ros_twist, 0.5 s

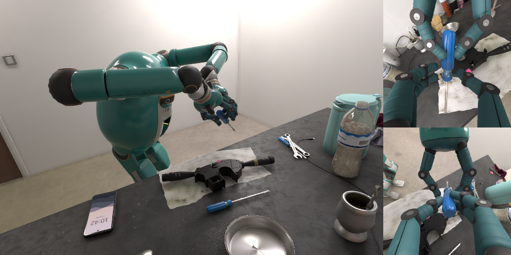R 462 -275 202, 23 67 -70, 89 15 44, 11, tips 0 -14 145, 12 12 146, -12 15 146. L 472 -240 175, 40 -74 -55, -89 -16 -44, 34, tips 0 26 146, 12 -25 147, -12 -25 147. Camera 582 -973 493, -28 86 -42, 96 28 -8

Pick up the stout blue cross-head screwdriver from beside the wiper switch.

right_twist: {linear: {x: 0.000, y: 0.000, z: 0.000}, angular: {x: 0.00, y: 0.00, z: 0.00}}
right_gripper: {position: 0.000}
right_thumb: {thumb_x: 0.000, thumb_y: 0.000, thumb_z: 0.000}
right_index: {index_x: 0.000, index_y: 0.000, index_z: 0.000}
right_middle: {middle_x: 0.000, middle_y: 0.000, middle_z: 0.000}
left_twist: {linear: {x: -0.021, y: 0.039, z: 0.030}, angular: {x: 0.00, y: 0.00, z: 0.00}}
left_gripper: {position: 0.036}
left_thumb: {thumb_x: 0.000, thumb_y: -0.001, thumb_z: -0.002}
left_index: {index_x: 0.000, index_y: 0.002, index_z: -0.002}
left_middle: {middle_x: 0.000, middle_y: 0.000, middle_z: 0.000}
